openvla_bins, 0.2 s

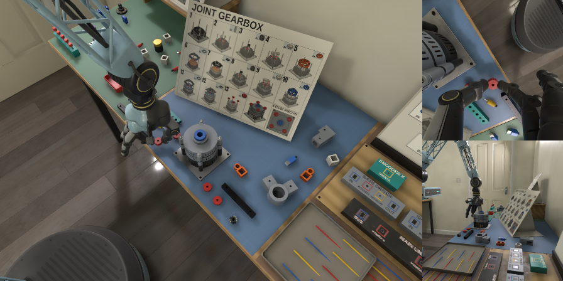R -160 -5 837, 2 52 86, -99 13 -5, 17, tips 0 -21 176, 30 99 174, 0 20 178, -30 103 174. Camera 746, -2 -52 -86

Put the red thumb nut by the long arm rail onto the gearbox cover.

128 126 125 128 128 128 4 128 128 128 128 127 128 128 128 128 128 128 128
